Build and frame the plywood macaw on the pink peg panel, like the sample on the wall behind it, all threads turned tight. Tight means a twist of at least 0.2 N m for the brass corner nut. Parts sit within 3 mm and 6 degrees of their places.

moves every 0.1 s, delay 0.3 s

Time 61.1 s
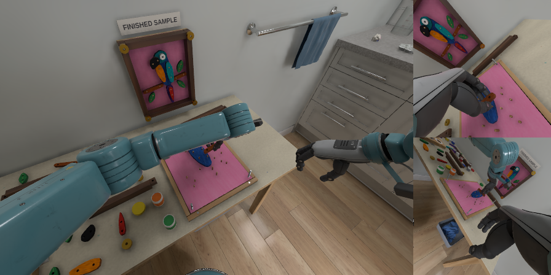C549 R574602310500600500423500564044t515517625i523575625m506576626e622583239 L509618346500600497562498421011t515468624i524442625m506442625e455572296 E500549

L500510500e500499501
L500503500500500500500
hold
hold
hold
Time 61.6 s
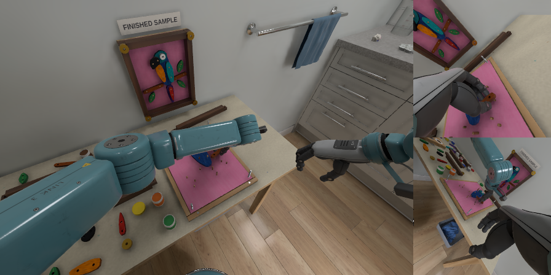C549 R574602310500600500423500564044t515517625i523575625m506576626e622584238 L513627348501600498563498423011t515468624i524442625m506442625e464568296 E500549

L501501500
L501501500499499500500
L501503500
L501505500
L500508500
L500510500
hold
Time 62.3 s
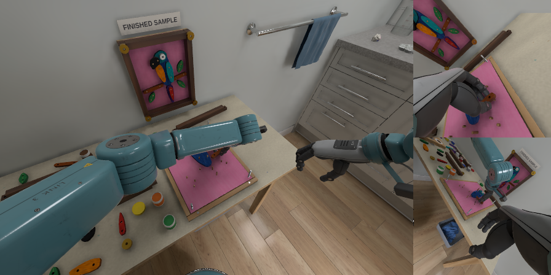C549 R574602310500600500423500564044t515517625i523575625m506576626e622584239 L513628348501600497564498423011t515468624i524442625m506442625e465568295 E500549

L500503500
hold
hold
Lt500498500i500501500m500501500
Lt501500500i500501500m500500501
Lt500501500i500499500m500499500
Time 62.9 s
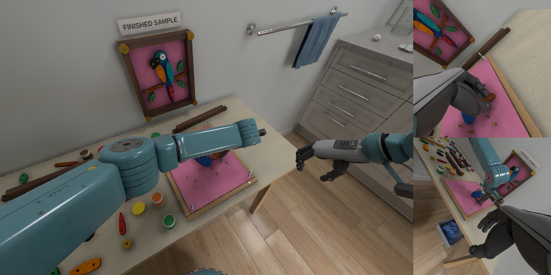C549 R574602311500600500423500564044t515517625i523575625m506576626e622584239 L513631348500600498564498423011t515468624i524442625m506442625e466569295 E500549

Lt500502500i500498500m500498500
Lt500502500i500497500m500497500
Li500496500m500497500
Lt500502500
Lt500502500i500496501m500498500
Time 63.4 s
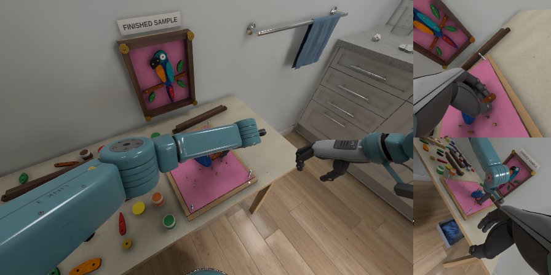C549 R574602310500600500423500564044t515517625i523575625m506576626e622584239 L513631348500600498564498423013t515470624i524442625m506441625e466569294 E500549

L499497500m500498500
L499491500500500501500t500502500
L499480500t500499500i500498500m500498500
L499468499500501501500e492481511
L488464496499504501500t501498500e476478516
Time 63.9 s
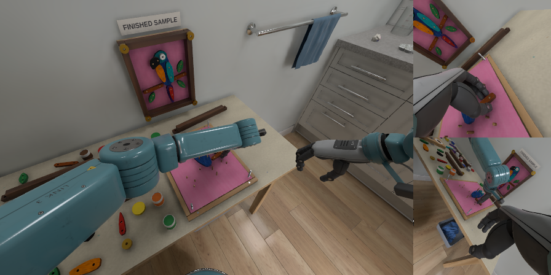C549 R574602310500600500423500564044t515517625i523575625m506576626e622584239 L513631348500600497564498423019t514472624i524438625m506438625e466569295 E500549

L472469490499509501500e454485516
L458480485499513501500e438494512
L451490483499515501500
L449497482499515501500
L449500482499516501500
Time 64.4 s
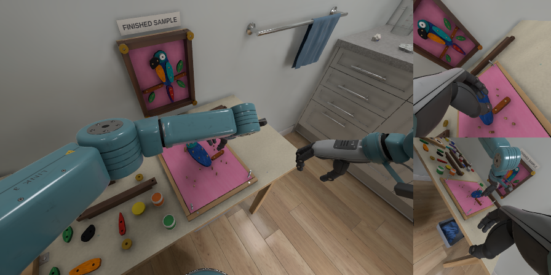C549 R574602311500600500423499564044t515517625i523575625m506576626e622584238 L508616346499600497559499419019t515471624i524436625m506436625e455562300 E500549

L449501481499516502500e436494488
L449501481499516502500e438491483
L450500482499515501500e439490477
L450500482499515501500e441494469
L450500482499516501500
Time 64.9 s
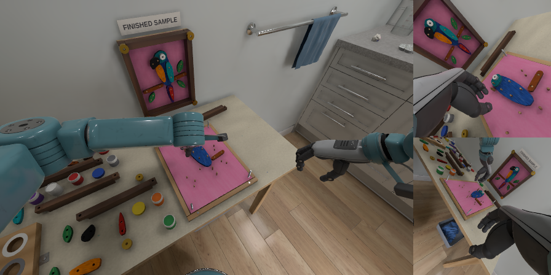C549 R574602310500600500423499564044t515517625i523575625m506576626e622584238 L482613336496600498534500406019t515470624i524436625m506436625e420561299 E500549

L449501482500516501500
L449501482500515501500
L449500482500515501500
L450500483500515501500
L450500482500516501500
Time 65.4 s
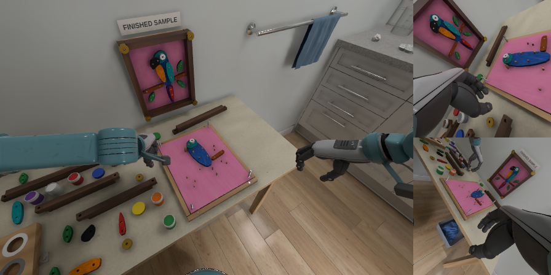C549 R574602310500600500423499564044t515517625i523575625m506576626e622584238 L455614327494600499506500400019t515470624i524436625m506436625e389556281 E500549

L449500482500516501500
L449500482500515501500
L449501482500515501500
L449501482500516501500
L450500482500516501500
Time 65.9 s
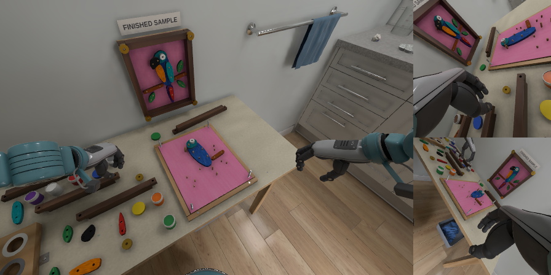C549 R574602310500600500423499564044t515517625i523575625m506576626e622584238 L428614317492600502477500403019t515470624i524436625m506436625e369547251 E500549

L451500483500516501500e500488463
L452500484501515501500
L453500484501515501500
L454500483500515501500
L453500483500516501500
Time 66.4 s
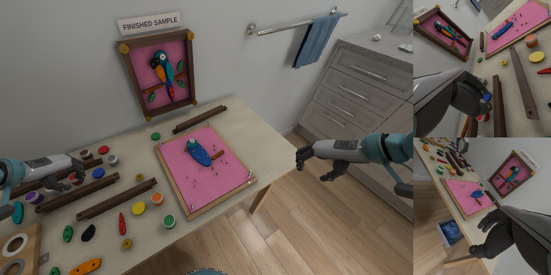C549 R574602310500600500423499564044t515517625i523575625m506576626e622584239 L402614308491600504451499413019t515470624i524436625m506436625e366537225 E500549

L451501482501517501500
L450501482501517500500
L451503483501516500500e499513502
L453508484500516500500
L459515486500514500500
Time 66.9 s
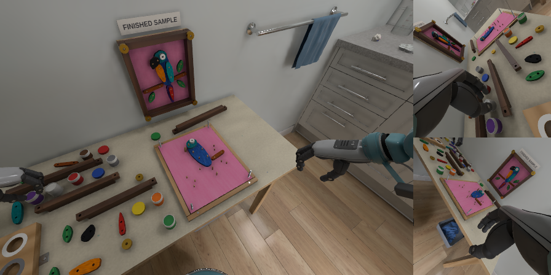C549 R574602310500600500423499564044t515517625i523575625m506576626e622584238 L376614299491599508429500429019t515470624i524436625m506436625e367536216 E500549

L472520490500509501500
L485520495500504501500
L494512498
hold
L499501500500500501500
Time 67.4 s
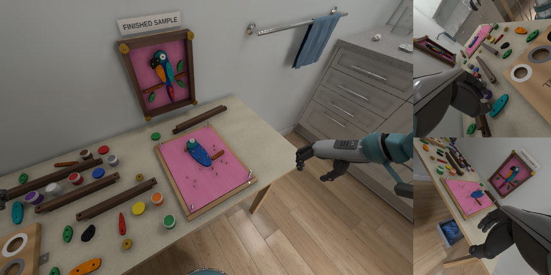C549 R574602310500600500423500564044t515517625i523575625m506576626e622584238 L354619291495599511414501449019t515470624i524436625m506436625e366541222 E500549

hold
hold
L502512499499500500500
L503523499t500496499i500502499m500502499
L502523499t500498500i500502500m500501500
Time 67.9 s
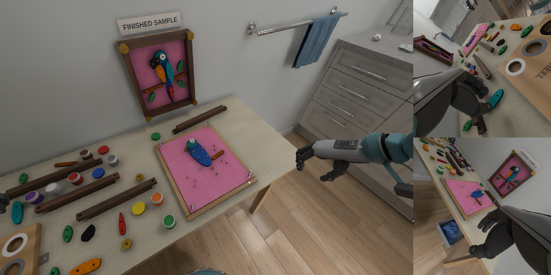C549 R574602310500600500423500564044t515517625i523575625m506576626e622584239 L352623291494599511413500450019t515470624i524436625m506436625e366541225 E500549

L501517500t500497500m500501500
L500511500t501493498i500503499m500503499
L500508500t500501500i500500501m500500501
L500504497i500499501m500500501
L501502493i500498501
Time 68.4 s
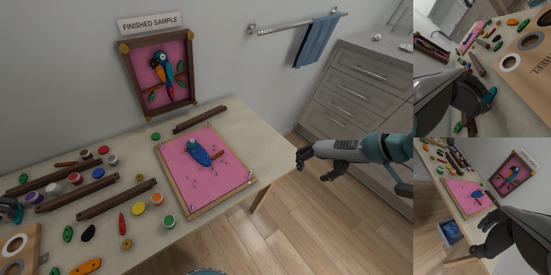C549 R574602310500600500423500564044t515517625i523575625m506576626e622584238 L353631290494599510413500450015t515468624i524438625m506437625e366542230 E500549

L502502489
L502502486i501497500
L502502486
L502501489
L501498494i501498501
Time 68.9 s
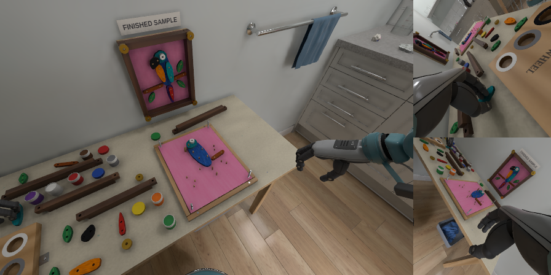C549 R574602310500600500423500564044t515517625i523575625m506576626e622584238 L354633289494599511413500450015t515468624i523439625m506438626e366542229 E500549

L500493498
L500481500
L500474500i500501500
L500481500
L500493500
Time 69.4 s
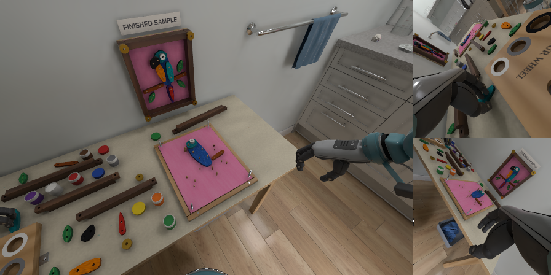C549 R574602310500600500423500564044t515517625i523575625m506576626e622584238 L354631284494599510413500450017t515469624i524436626m506438626e366541224 E500549

L500499500
hold
L500499500t500503501i500497500m500497500
L500495501498500499500t500509501i500492500m500491500
L500491502496499498500t500509500
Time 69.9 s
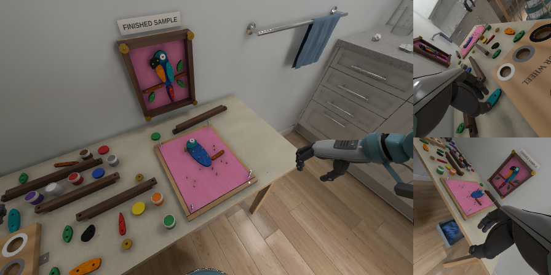C549 R574602310500600500423500564044t515517625i523575625m506576626e622584238 L354624284494599510413500450016t515469624i524437626m506438626e366540219 E500549

L502490506496497498500
L503492508496495498500
L503497510496495497500
L502503509496495497500
L502507507497497498500
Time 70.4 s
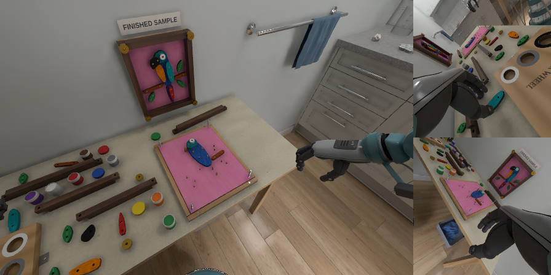C549 R574602310500600500423500564044t515517625i523575625m506576626e622584239 L355621286496600505415500447033t515478624i524430626m506429626e366539220 E500549

L500508503498498499500
L500505501
hold
hold
L501509500
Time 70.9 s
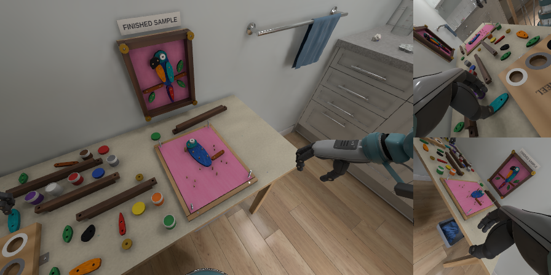C549 R574602310500600500423500564044t515517625i523575625m506576626e622584239 L356623289500600500418500442034t515478624i524429626m506429626e366540225 E500549

L502518500500499500500
L502522501
L501521500
L500517500
L500513500
